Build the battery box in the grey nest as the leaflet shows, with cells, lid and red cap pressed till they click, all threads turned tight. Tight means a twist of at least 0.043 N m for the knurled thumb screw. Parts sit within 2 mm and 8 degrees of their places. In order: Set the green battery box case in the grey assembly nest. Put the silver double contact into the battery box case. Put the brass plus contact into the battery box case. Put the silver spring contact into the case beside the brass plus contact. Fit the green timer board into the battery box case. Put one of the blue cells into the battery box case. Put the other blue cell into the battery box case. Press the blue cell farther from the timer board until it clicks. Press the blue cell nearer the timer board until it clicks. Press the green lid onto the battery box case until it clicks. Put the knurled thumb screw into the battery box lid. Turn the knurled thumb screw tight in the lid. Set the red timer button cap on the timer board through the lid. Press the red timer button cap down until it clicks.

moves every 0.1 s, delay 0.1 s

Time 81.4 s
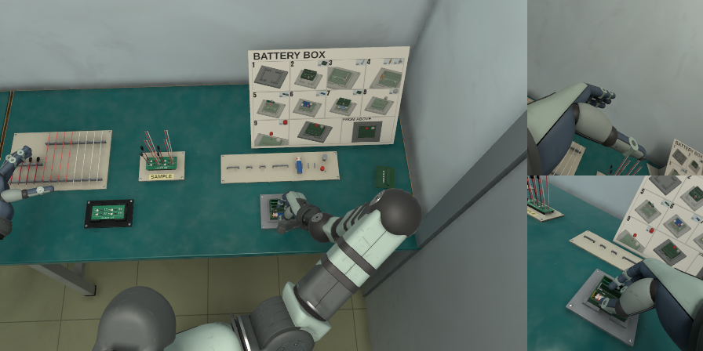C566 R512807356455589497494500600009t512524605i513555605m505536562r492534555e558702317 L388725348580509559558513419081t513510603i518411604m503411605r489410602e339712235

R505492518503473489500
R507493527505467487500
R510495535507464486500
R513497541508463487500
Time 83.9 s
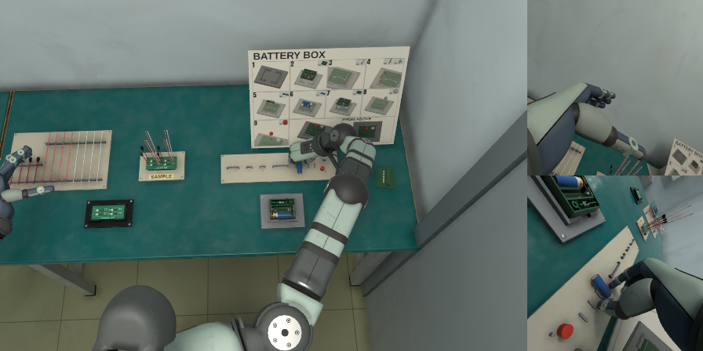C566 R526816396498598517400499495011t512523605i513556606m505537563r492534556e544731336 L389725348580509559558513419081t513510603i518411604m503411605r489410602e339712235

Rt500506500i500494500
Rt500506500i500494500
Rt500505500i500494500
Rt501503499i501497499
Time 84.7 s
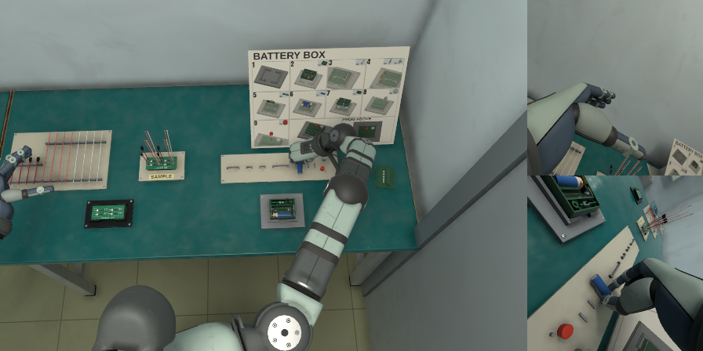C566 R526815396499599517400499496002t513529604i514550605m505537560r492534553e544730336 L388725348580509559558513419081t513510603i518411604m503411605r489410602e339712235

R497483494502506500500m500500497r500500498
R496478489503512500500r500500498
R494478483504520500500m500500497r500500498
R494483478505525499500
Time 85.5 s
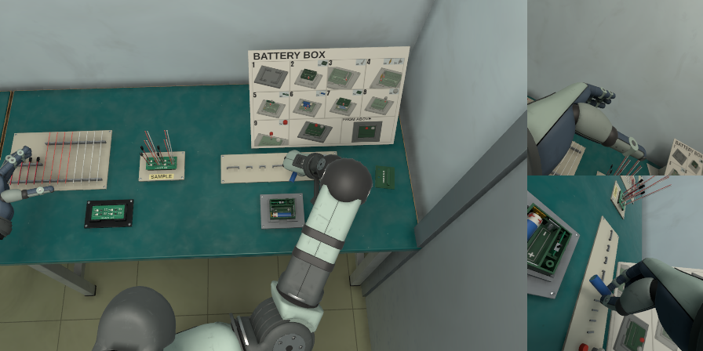C566 R522803379517595525418499557002t513529604i514550605m505537554r492534549e537696328 L388724348580509559558513419081t513510603i518411604m503411605r489410602e339712235

R490498470504529496500
R490499470504529495500
R491500473504528495500
R492500477503526496500m500501499r500501499e451494507
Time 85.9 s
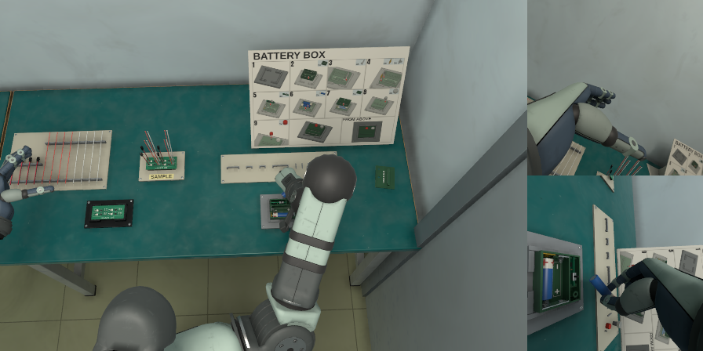C566 R519803368532593520445501583002t513529604i514550605m505537553r492535548e525689328 L388725348580509559558513419081t513510603i518411604m503411605r489410602e339712235

R493501482502524496500e441499507
R495501487502523496500
R497501490502522496500
R498502492502521496500
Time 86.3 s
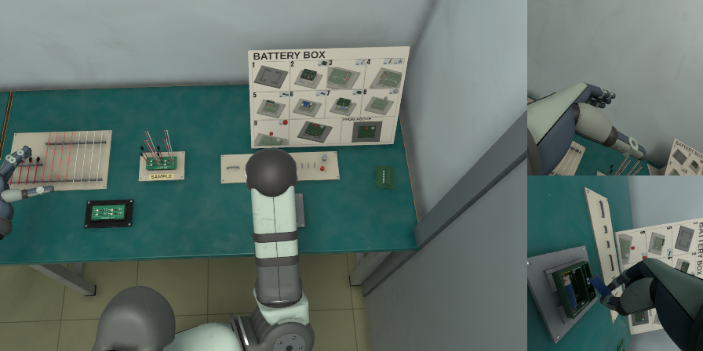C566 R516804362542590510475501597002t513529604i514550605m505538553r492536547e498691330 L388725348580509559558513419081t513510603i518411604m503411605r489410602e339712235

R499504495502519496500
R500505498501513498500
R501504499500506499500
Rt502509498i500491498r499501500
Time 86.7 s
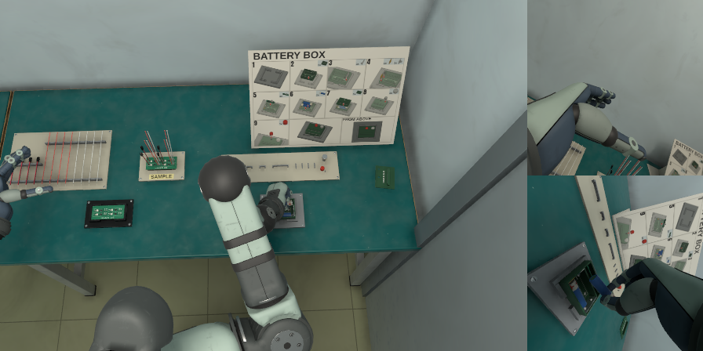C566 R516806360547588503494500600002t513529604i514550605m505538553r492536547e485696329 L388725348580509559558513419081t513510603i518411604m503411605r489410602e339712235

R502501499
hold
hold
hold
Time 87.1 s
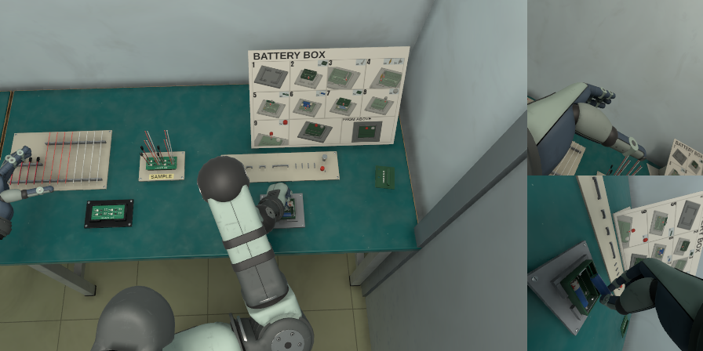C566 R516806360548588502494500600002t514529605i513550606m505538552r491537547e484696329 L388725348580509559558513419081t513510603i518411604m503411605r489410602e339712235

hold
R502500500
hold
hold
R501506499500500501500
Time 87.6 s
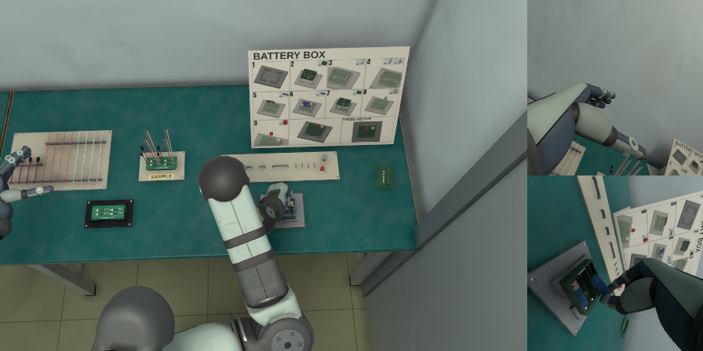C566 R516806360547588502494500600002t514529605i513550606m505538552r491537547e485696329 L388725348580509559558513419081t513510603i518411604m503411605r489410602e339712235

R501511498
R501513498499500501500
R500511499
R499507499
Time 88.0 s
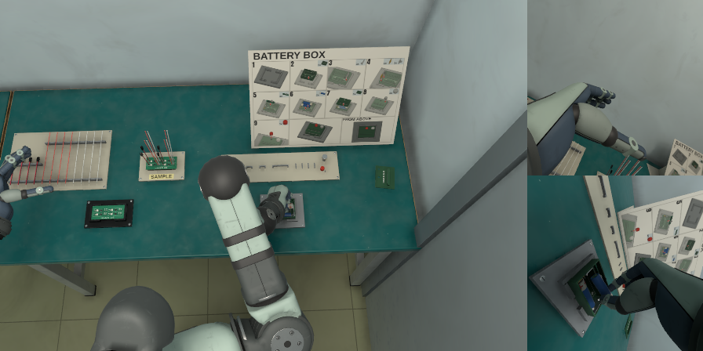C566 R516811360546589501494501600002t513529605i513550606m505538552r491537547e484701332 L388725348580509559558513419081t513510603i518411604m503411605r489410602e339712235

R499503499
hold
hold
hold
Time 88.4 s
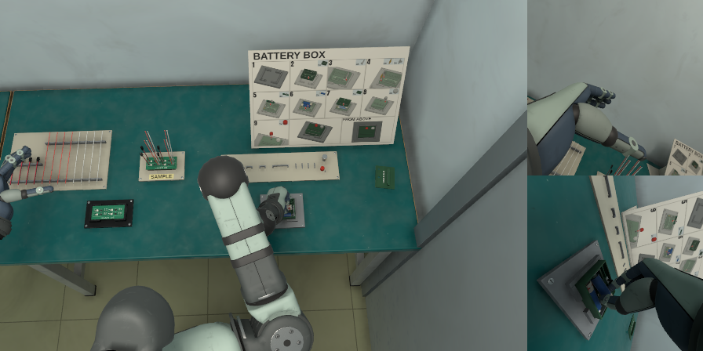C566 R516812359546589502494501600002t513529605i513550606m505538552r491537547e484702332 L388725348580509559558513419081t513510603i518411604m503411605r489410602e339712235

Rt500506498i501494498
Rt500501500i500499500
Rt500499500i500501500
hold
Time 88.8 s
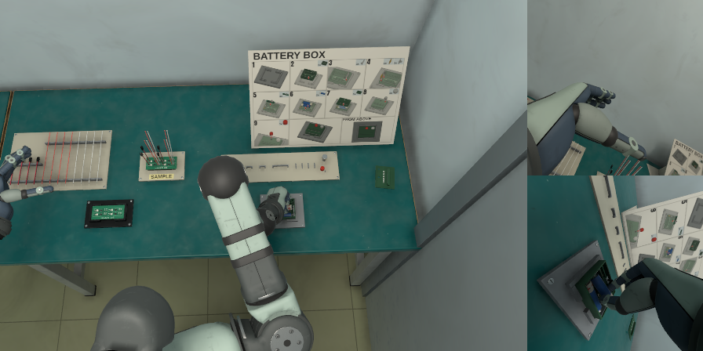C566 R516812360546589502494501600004t513528605i513551606m505538552r491537547e484702332 L388725348580509559558513419081t513510603i518411604m503411605r489410602e339712235

Rt500499500i500501500
hold
Rt500496500i499504500
Rt500495500
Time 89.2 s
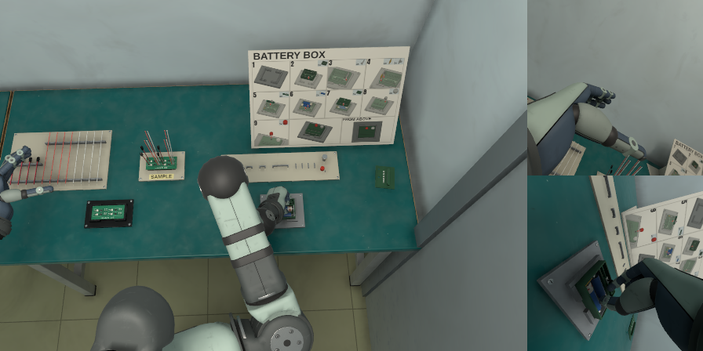C566 R516812360546589502494501600005t513527605i513552606m505538552r491537547e484702332 L388725348580509559558513419081t513510603i518411604m503411605r489410602e339712235

hold
Rt501496500i500503500
R501500500t501496500
Ri500503500
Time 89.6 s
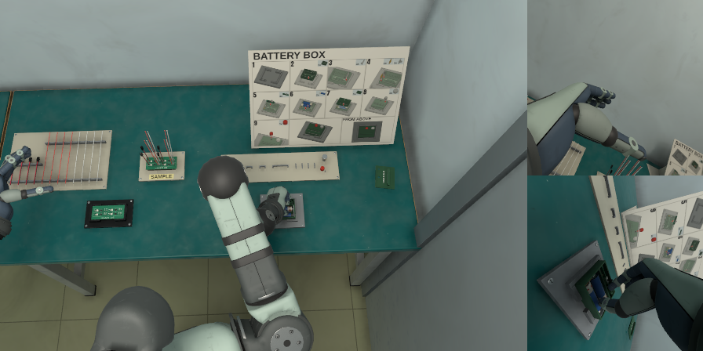C566 R516812360546589501494501600010t513523604i513554606m505538552r491537547e484702332 L388725347580509559558513419081t513510603i518411604m503411605r489410602e339712235

R501499500
R501496500
R501492499500499501500t500501500i499503500
R501491499500497501500t500502500i500500499m500499504r500498503
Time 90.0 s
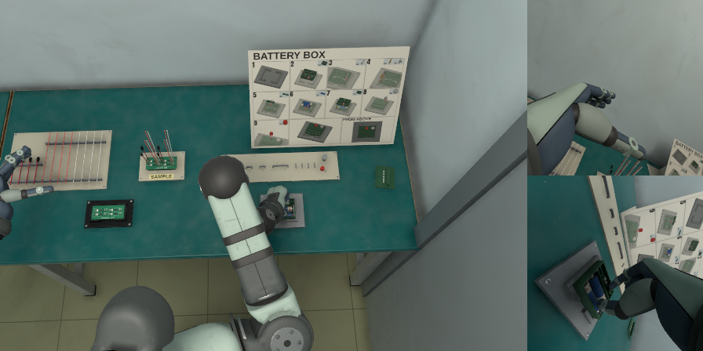C566 R516811360546589502494501600013t514521604i512557606m505538552r491537547e485700331 L388725348580509559558513419081t513510603i518411604m503411605r489410602e339712235

R501492498499493502500t499502500i500498500m500500505r500499504
R501495497498487505500t499502500m500500505r500499504e529485501
R501498497497481507500i500498500m500500502r501499505e548483503
R501499498496479508500m500498504
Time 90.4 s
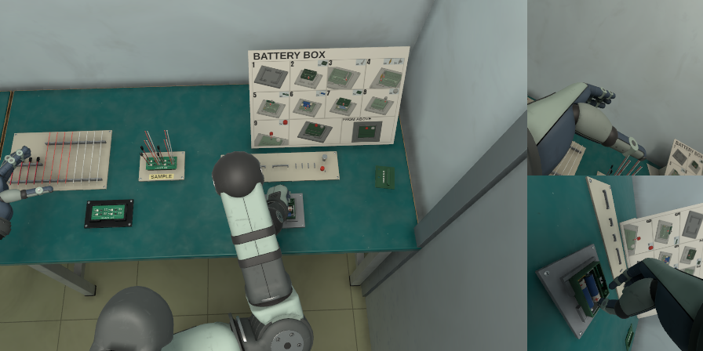C566 R515808359539592507475503597010t513524604i512556606m505538557r491535551e497694331 L388725347580509559558513419081t513510603i518411604m503411605r489410602e339712235

R501499497496479508500r501499504
R501499497497479507500m500499503
R500499498498478507500m500500502
R499499498497474509500
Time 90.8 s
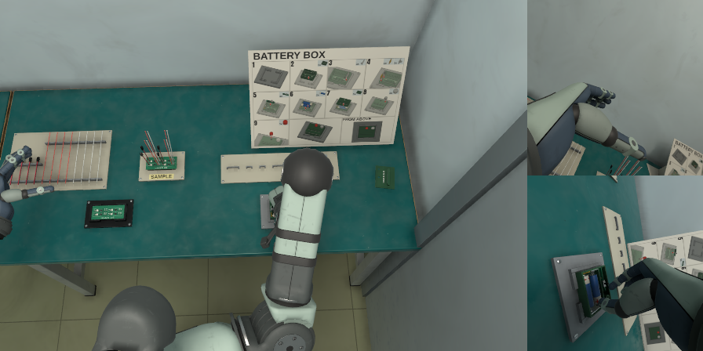C566 R515808359524596513443503582009t513524605i513555605m506536561r492534555e527691329 L388725348580509559558513419081t513510603i518411604m503411605r489410602e339712235

R499499497496468511500
R500499497495463513500m500501501
R500499498495461514500
R499499498495461514500
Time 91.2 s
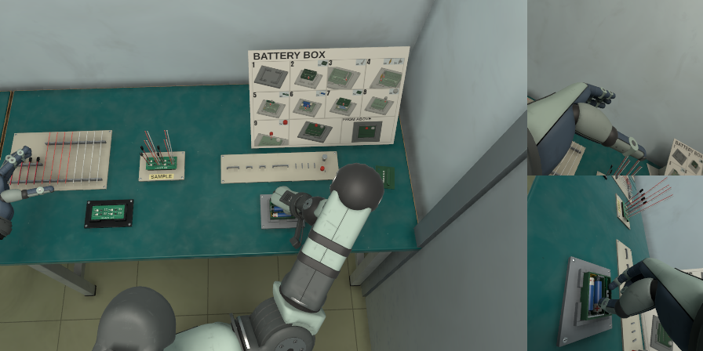C566 R513808358497599513409492541009t513524605i513555605m506536562r492534555e544697325 L389725348580509559558513419081t513510603i518411604m503411605r489410602e339712235

R498499497494462513500
R498499497495467511500
R500500497496474509500
R500500497497483506500
